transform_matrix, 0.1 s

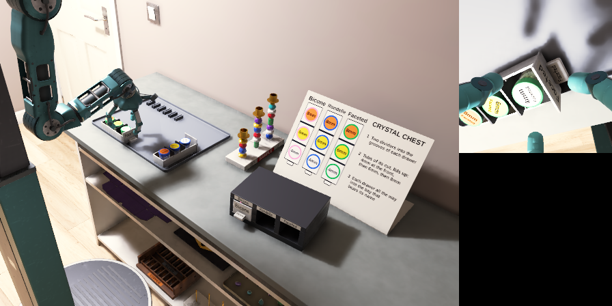R 353 77 923, 0 19 -98, -87 -49 -10, 77, tips 0 -45 153, 39 22 153, -44 25 153. Base. Camera -388 -1073 1728, 62 54 -57, 68 -74 3
matrix: 0.497 -0.868 0.004 0.353 -0.852 -0.487 0.194 0.077 -0.167 -0.100 -0.981 0.923; gripper: 0.077; thumb: 0.000 -0.045 0.153; index: 0.039 0.022 0.153; middle: -0.044 0.025 0.153
base: 0.000 0.000 0.000

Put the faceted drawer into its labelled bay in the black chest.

matrix: 0.488 -0.873 0.001 0.352 -0.854 -0.478 0.205 0.078 -0.179 -0.101 -0.979 0.902; thumb: 0.000 -0.045 0.152; middle: -0.045 0.026 0.153
